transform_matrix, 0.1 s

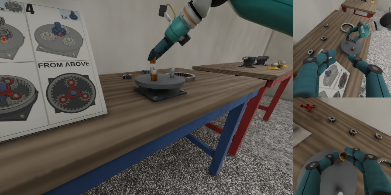R 610 -128 132, 61 48 -63, 74 -62 25, 15, tips 0 -16 145, 12 14 146, -12 17 147. L 490 69 299, 51 -56 -65, -74 -67 0, 29, tips 0 24 146, 12 -22 147, -12 -23 147. Base. Camera 192 -18 140, 90 -18 -39, -20 -98 0
right matrix: 0.273 0.744 0.609 0.610 0.623 -0.620 0.477 -0.128 0.733 0.249 -0.633 0.132; gripper: 0.015; thumb: 0.000 -0.016 0.145; index: 0.012 0.014 0.146; middle: -0.012 0.017 0.147
left matrix: 0.438 -0.738 0.513 0.490 -0.483 -0.674 -0.558 0.069 0.758 -0.004 -0.652 0.299; gripper: 0.029; thumb: 0.000 0.024 0.146; index: 0.012 -0.022 0.147; middle: -0.012 -0.023 0.147
base: 0.000 0.000 0.000

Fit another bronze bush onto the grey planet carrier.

right matrix: 0.271 0.743 0.611 0.611 0.643 -0.613 0.460 -0.127 0.717 0.269 -0.644 0.123; gripper: 0.000; thumb: 0.000 -0.014 0.144; index: 0.012 0.015 0.146; middle: -0.012 0.013 0.146
left matrix: 0.438 -0.739 0.513 0.490 -0.483 -0.674 -0.559 0.069 0.758 -0.003 -0.652 0.299; middle: -0.012 -0.022 0.146
